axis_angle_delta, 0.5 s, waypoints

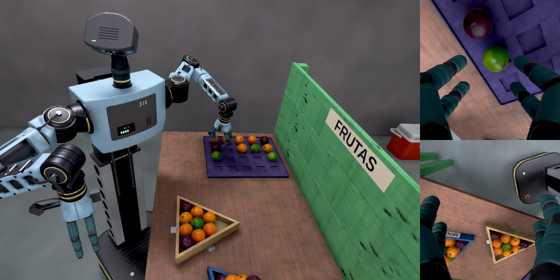R 402 -317 324, 0 0 -100, -96 29 0, 112, tips 19 -66 131, 19 66 131, -19 66 131, -19 -66 131. L 155 451 128, -11 -1 -99, 92 37 -11, 53, tips 19 35 131, 19 -34 131, -19 -35 131, -19 34 131. Base. Camera 891 -398 928, -56 59 -58, 68 73 8

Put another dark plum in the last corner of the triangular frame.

right position: 0.0 0.0 0.0; rotation: -0.93 -0.35 -0.13 0.1
left position: -4.8 3.7 -4.2; rotation: 0.78 0.63 0.00 2.1; gripper: 5.3; thumb: 0.0 0.0 0.0; index: 0.0 0.0 0.0; middle: 0.0 0.0 0.0; ring: 0.0 0.0 0.0
base: 0.0 0.0 0.0
